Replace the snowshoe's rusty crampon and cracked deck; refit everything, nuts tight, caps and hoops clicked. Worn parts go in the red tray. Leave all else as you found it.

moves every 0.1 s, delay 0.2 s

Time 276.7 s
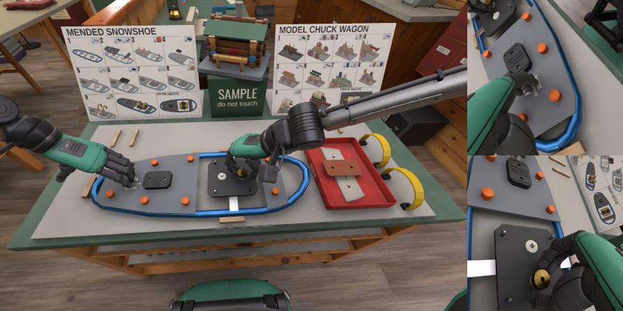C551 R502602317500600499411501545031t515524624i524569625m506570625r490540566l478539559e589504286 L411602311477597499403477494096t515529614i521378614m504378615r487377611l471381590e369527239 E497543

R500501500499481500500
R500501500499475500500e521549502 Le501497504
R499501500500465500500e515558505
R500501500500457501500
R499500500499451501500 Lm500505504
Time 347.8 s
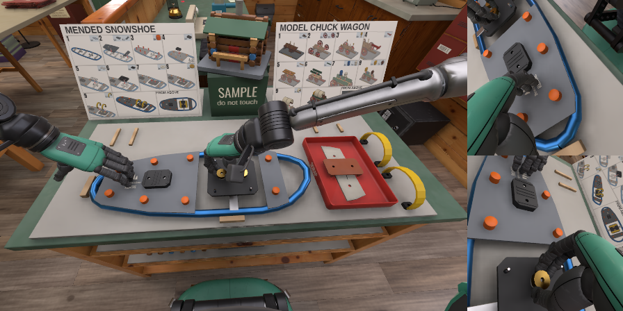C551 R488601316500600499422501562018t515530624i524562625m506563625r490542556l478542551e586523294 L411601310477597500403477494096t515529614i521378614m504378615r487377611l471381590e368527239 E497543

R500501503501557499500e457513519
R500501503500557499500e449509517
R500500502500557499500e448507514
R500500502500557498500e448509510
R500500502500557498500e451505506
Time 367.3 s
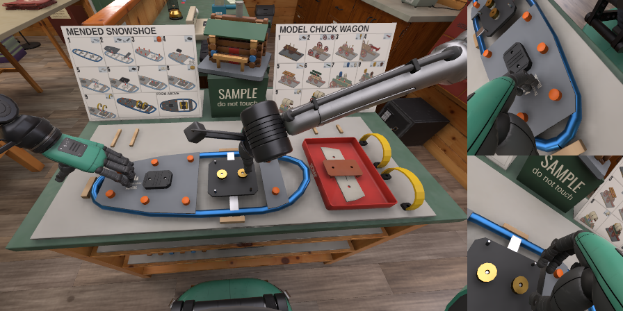C551 R509591319500600499496501600034t515522624i524571625m506571625r490540566l479539559e592510287 L411602311477597500403477494096t515529614i521378614m504377615r487377611l471381590e369527239 E497543

R546499503500466500500e556532438
R545498503500469500500
R543498502500471501500
R544498501500472501500
R547499500500473500500 Lm501503503
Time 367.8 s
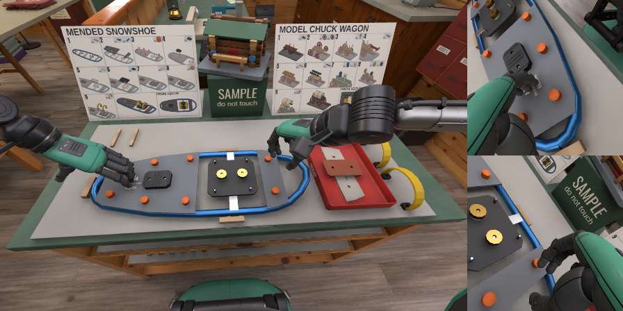C551 R531590320500600499440501580034t515522624i524571625m506571625r490540566l479539559e619525257 L411602311477597500403477494096t515529614i521378614m504378615r487377611l471381590e368527239 E497543

R553498499500472500500
R559498497500471500500
R562498495500471500500
R563499493499473499500
R563498491499476499500
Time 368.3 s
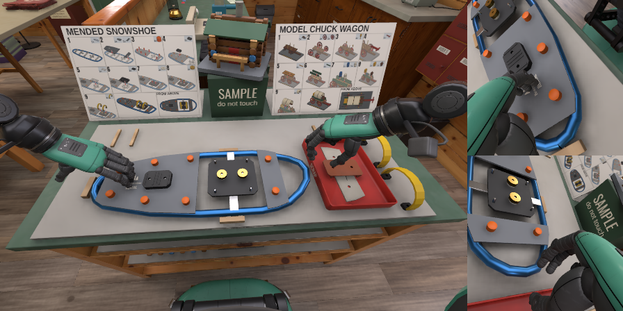C551 R558589319499600501410499543034t515522624i524571625m506571625r490540566l479539559e624537239 L411602311477597500403477494096t515529614i521378614m504377615r487377611l471381590e369527239 E497543

R563498489499478499500
R563498487499481499500
R562497486499484499500
R556497487498488499500
R548497488498491498500
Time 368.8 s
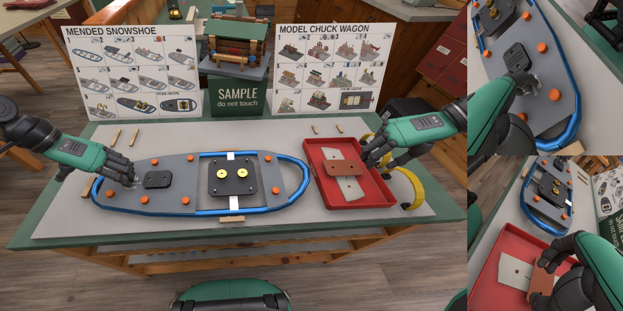C551 R590588314498600501400498506034t515522624i524571625m506571625r490540566l479539559e624540233 L411602311477597500403477494096t515529614i521378614m504377615r487377611l471381590e369527239 E497543

R530498492
R512498497
hold
R500499501
R500501501
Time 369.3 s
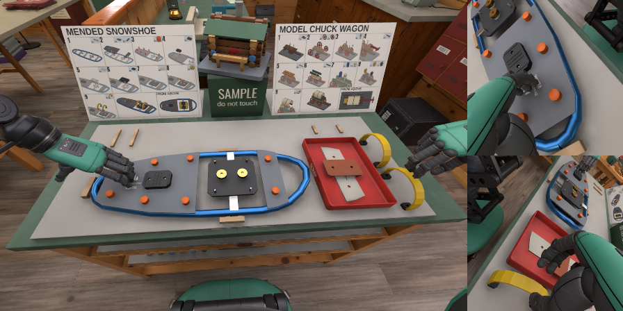C551 R607587309499600500400499496034t515522624i524571625m506571625r490540566l479539559e624539233 L411602311477597500403477494096t515529614i521378614m504378615r487377611l471381590e368527239 E497543

R500507502500498499500
R501516503500497498500
R501520503 Lm500503503
R500519502
R499511501
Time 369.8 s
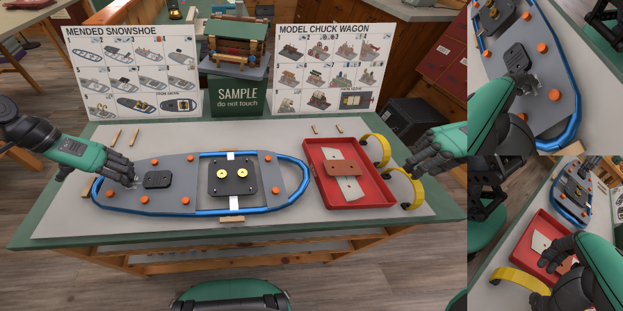C551 R607591310501600500400501494034t515522624i524571625m506571625r490540566l479539559e624539234 L411602311477597500403477494096t515529614i521378614m504377615r487377611l471381590e369527239 E497543

hold
hold
hold
R500500501
Rt500504500i500496500m500497500
Rt500510500i500491500m500491500
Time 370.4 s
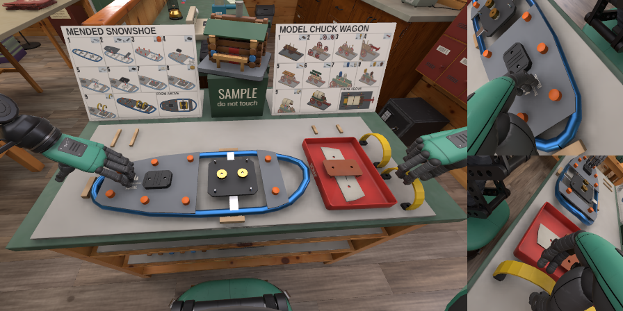C551 R607595310501600500400501494034t515522624i524571625m506571625r490540566l479539559e624539235 L411602311477597500403477494096t515529614i521378614m504377615r487377611l471381590e369527239 E497543

Rt500504500i500496500m500497500
Rt501505499i500498500m500498500r500500499l500500499
Rt500502500i500497500m500498500r500500501l501500500
Rt500503500i500496500m500496500l500500501
Rt500502500i500495500m500496500r500500501l500500501
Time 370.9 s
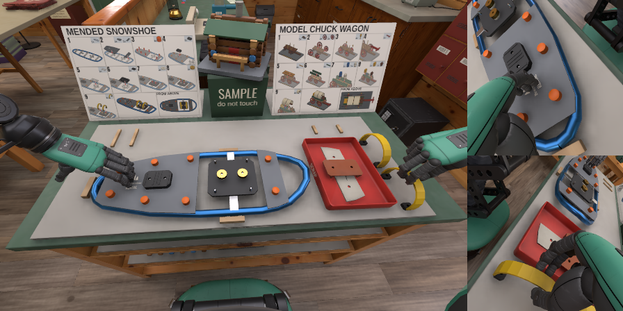C551 R608595310501600500400501494020t515530624i524565625m506565625r490540565l479539559e624538235 L411602311477597500403477494096t515529614i521378614m504377615r487377611l471381590e369527239 E497543

Rt500501500i500499500m501500500
Rt501507498i499498499m500499499r500500498l500500498
Rt501513496i499496498m500496498r500500497l501500497 Lm501503502
R498496500t501514496i499494498m499494498r500500497
R496484501i499493498r500500497l501501497
